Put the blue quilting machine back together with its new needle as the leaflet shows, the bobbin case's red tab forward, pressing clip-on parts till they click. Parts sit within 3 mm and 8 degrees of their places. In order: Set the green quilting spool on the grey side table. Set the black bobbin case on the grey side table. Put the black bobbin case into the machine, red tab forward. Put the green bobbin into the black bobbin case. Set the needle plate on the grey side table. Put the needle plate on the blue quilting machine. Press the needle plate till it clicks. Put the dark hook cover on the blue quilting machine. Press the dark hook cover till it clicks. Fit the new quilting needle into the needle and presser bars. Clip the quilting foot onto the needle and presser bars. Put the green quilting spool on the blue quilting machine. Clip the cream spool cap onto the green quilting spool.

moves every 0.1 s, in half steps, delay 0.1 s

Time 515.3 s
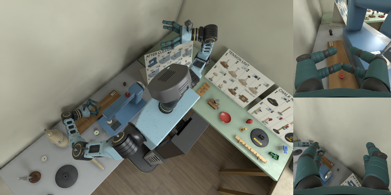C566 R546666405405528513510490599112t519434631i519566631m481566631r481434631e621722411 L452795354578534553556500417028t519525623i519481618m481492608r481507609e450740271

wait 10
Lt500503502i500502501
Li500498501
hold
Lt500503502i500497502
Li500498501
Lt500503502
Lt500503501i500498501
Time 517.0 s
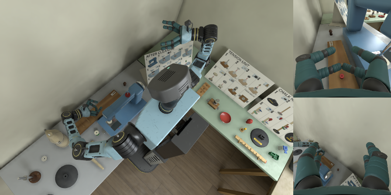C566 R546666405405528513510490599112t519434631i519566631m481566631r481434631e621722411 L452795354578534553556500417037t519530626i519478620m481492608r481507609e450740271

Lt500503501
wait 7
L498500494497496503500
L495500487493492509500
L490502480489486515500
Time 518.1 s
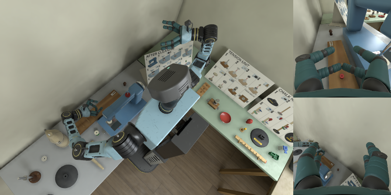C566 R546666405405528513510490599112t519434631i519566631m481566631r481434631e621722411 L452795354577535554557500418041t519534628i519476621m481492608r481507609e450739269

L488502475486482519500
L485500469484478519500
L486500465484476519500
L489498461484474519500
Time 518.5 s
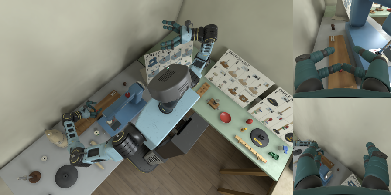C566 R546666405405528512510490599112t519434631i519566631m481566631r481434631e621722411 L450796350567547557565500424042t519534628i519476621m481492608r481507609e449736258

L493498457483472518500
L496498452483472516500
L499498449482470514500
L501498444484470513500
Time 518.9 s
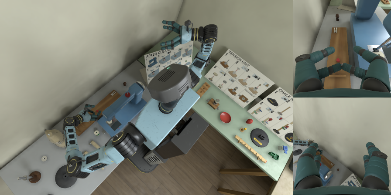C566 R546666405405528512510490599112t519434631i519566631m481566631r481434631e621722411 L448796343553558562576500435042t519534628i519476621m481492608r481507609e449728247

L504498442487468510500
L509500438488468507500
L513500436490466506500
L519502436491466504500
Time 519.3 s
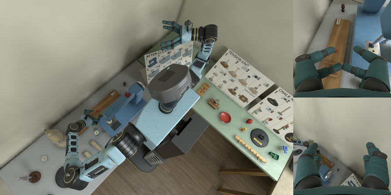C566 R546666405405528512510490599112t519434631i519566631m481566631r481434631e621722411 L448796334538566565586500449042t519534628i519476621m481492608r481507609e450719236

L524500436493464503500
L530500440494464502500
L535500443496462502500
L542500449500462500500
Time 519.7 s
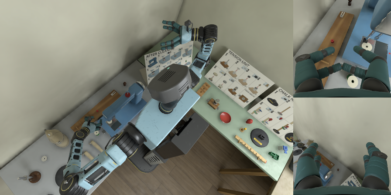C566 R546666405405528512510490599112t519434631i519566631m481566631r481434631e621722411 L451797325523570568595500468042t519534628i519476621m481492608r481507609e452708229

L548500454502462499500
L552500459502464499500
L556498467504464500500
L557496477508464499500
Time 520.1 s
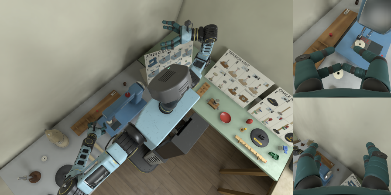C566 R546666405405528513510490599112t519434631i519566631m481566631r481434631e621722411 L458797317508570571599500488042t519534628i519476621m481492608r481507609e453702226

L558496483511464500500
L555496491513464501500
L552498496515466500500
L549498504518468501500
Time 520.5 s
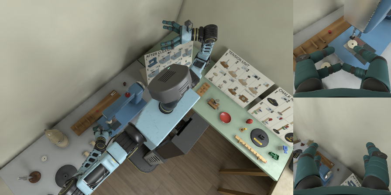C566 R546666405405528513510490599112t519434631i519566631m481566631r481434631e621722411 L466796315496566575600500506042t519534628i519476621m481492608r481507609e454702226

L545500510520470502500
L541502516524472505500
L535502522526474507500
L529504529528478510500
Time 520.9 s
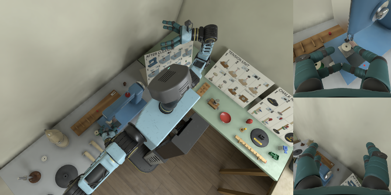C566 R546666405405528512510490599112t519434631i519566631m481566631r481434631e621722411 L473796317480556580597500524042t519534628i519476621m481492608r481507609e457714226

L523504536530480509500e529582514
L516504539530486509500e525574518
L510504541528490510500
L504502537525494509500
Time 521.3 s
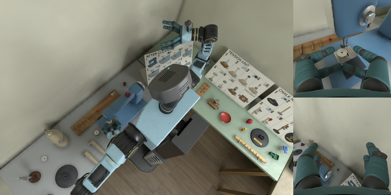C566 R546666405405528513510490599112t519434631i519566631m481566631r481434631e621722411 L476796322469544585594500534042t519534628i519476621m481492608r481507609e460723227

L499502530520496507500
L499500520
L499500509505500502500
hold
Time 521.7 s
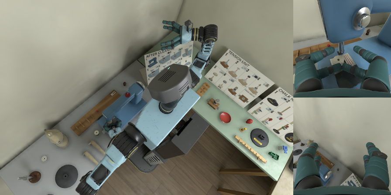C566 R546666405405528513510490599112t519434631i519566631m481566631r481434631e621722411 L476797328465531588593500537042t519534628i519476621m481492608r481507609e463731230

hold
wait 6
L501502502502502495500
L500502504503504490500
L499504507504506488500
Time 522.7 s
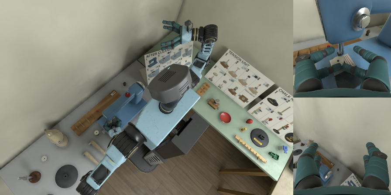C566 R546666405405528513510490599112t519434631i519566631m481566631r481434631e621722411 L476797328466531589593500536042t519534628i519476621m481492608r481507609e463731230

L499504507503506486500
L499504507503506486500
L499504507503506486500
L497502510504504488500
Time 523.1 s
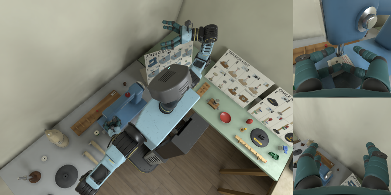C566 R546666405405528513510490599112t519434631i519566631m481566631r481434631e621722411 L476797329471532590594491533042t519534628i519476621m481492608r481507609e462730230

L497500514503502490500
L496500517503502490500
L494500517503500490500
L495500515
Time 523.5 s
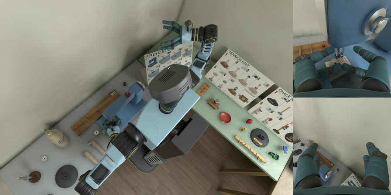C566 R546666405405528513510490599112t519434631i519566631m481566631r481434631e621722411 L476798331474532591594486531042t519534628i519476621m481492608r481507609e461730231

L496500510
L497500508
L496498506
L496498506
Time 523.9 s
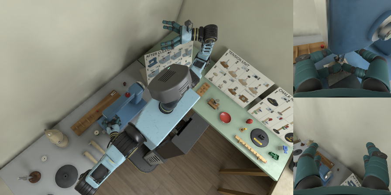C566 R546666405405528513510490599112t519434631i519566631m481566631r481434631e621722411 L475798334475532591593483531042t519534628i519476621m481492608r481507609e461731232

hold
L499500503
L499500503
hold
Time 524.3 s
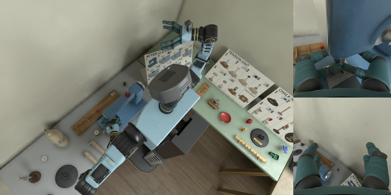C566 R546666405405528513510490599112t519434631i519566631m481566631r481434631e621722411 L474798334475532591593483531042t519534628i519476621m481492608r481507609e461731232

hold
hold
hold
hold
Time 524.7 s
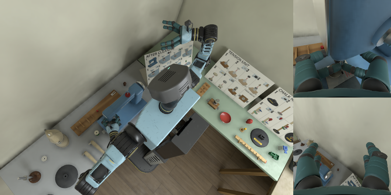C566 R546666405405528513510490599112t519434631i519566631m481566631r481434631e621722411 L474798335475532591593483531042t519534628i519476621m481492608r481507609e461731232

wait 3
L501498497
L501496497
hold
L501496497
L499496498501500502500
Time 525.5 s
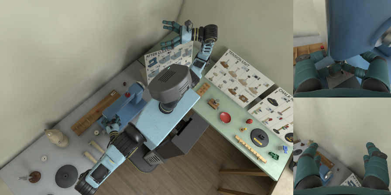C566 R546666405405528513510490599112t519434631i519566631m481566631r481434631e621722411 L474797335475532591593483531042t519534628i519476621m481492608r481507609e461731232

L499494498
hold
hold
hold
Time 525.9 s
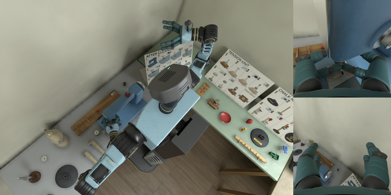C566 R546666405405528513510490599112t519434631i519566631m481566631r481434631e621722411 L474797335475532591593484531042t519534628i519476621m481492608r481507609e461731232

hold
hold
L502500499
hold
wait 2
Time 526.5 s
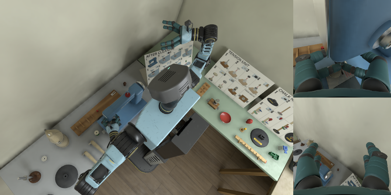C566 R546666405405528513510490599112t519434631i519566631m481566631r481434631e621722411 L474797335475532591593484531042t519534628i519476621m481492608r481507609e461731232

hold
L502498499499500503500
L502496499
L502496499498500505500
L499496498499500503500
hold
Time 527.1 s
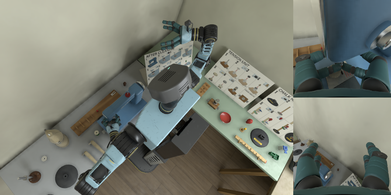C566 R546666405405528513510490599112t519434631i519566631m481566631r481434631e621722411 L474796335474532591594485532042t519534628i519476621m481492608r481507609e461731232

hold
hold
hold
hold
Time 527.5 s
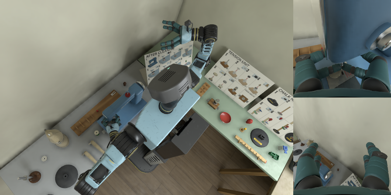C566 R546666405405528513510490599112t519434631i519566631m481566631r481434631e621722411 L474796335474532591594486532042t519534628i519476621m481492608r481507609e461731232

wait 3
L502500499499500503500
L502500499498500505500
L501500497497500508500
L501500497497500510500
L501500497497500510500
